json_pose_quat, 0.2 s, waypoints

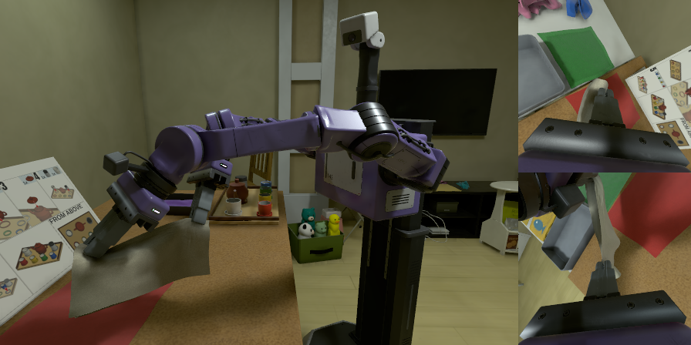R 633 211 191, 37 43 -82, 37 -88 -29, 2. L 806 285 196, 71 3 -70, 37 -87 34, 2. Base. Camera 714 774 410, -35 -91 -22, -93 36 -1
{"right": {"position": [0.633, 0.211, 0.191], "rotation": [0.190, -0.943, -0.153, -0.227], "gripper": 0.002}, "left": {"position": [0.806, 0.285, 0.196], "rotation": [0.086, 0.890, 0.243, 0.377], "gripper": 0.002}, "base": [0.000, 0.000, 0.000]}

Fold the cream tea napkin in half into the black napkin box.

{"right": {"position": [0.631, 0.210, 0.192], "rotation": [0.188, -0.943, -0.157, -0.224], "gripper": 0.003}, "left": {"position": [0.807, 0.283, 0.195], "rotation": [0.084, 0.890, 0.244, 0.375], "gripper": 0.001}, "base": [0.000, 0.000, -0.211]}
